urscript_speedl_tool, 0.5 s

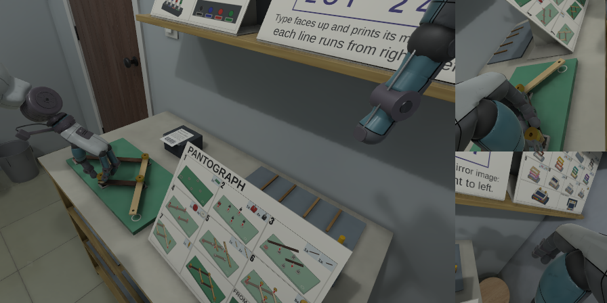R 192 87 174, 0 100 -1, 100 0 7, 119, tips 21 -14 152, 30 130 154, 6 130 155. L -382 540 604, 0 100 0, -100 0 2, 19, tips 21 -38 154, 34 -77 155, 9 -79 154. Base. Camera 609, 3 58 81, 100 -6 0

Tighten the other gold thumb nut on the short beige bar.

speedl(in_tool([0.000, 0.000, 0.000, 0.00, 0.00, 0.00]), a=5) # right
rq_move(0) # right
set_thumb([0.000, 0.000, 0.000]) # right
set_index([0.000, 0.000, 0.000]) # right
set_middle([0.000, 0.000, 0.000]) # right
speedl(in_tool([-0.001, -0.002, 0.000, 0.00, -0.01, 1.58]), a=5) # left
rq_move(251) # left
set_thumb([0.002, -0.023, -0.005]) # left
set_index([-0.002, 0.010, -0.005]) # left
set_middle([-0.002, 0.010, -0.005]) # left
set_base([0.000, 0.000, 0.000])
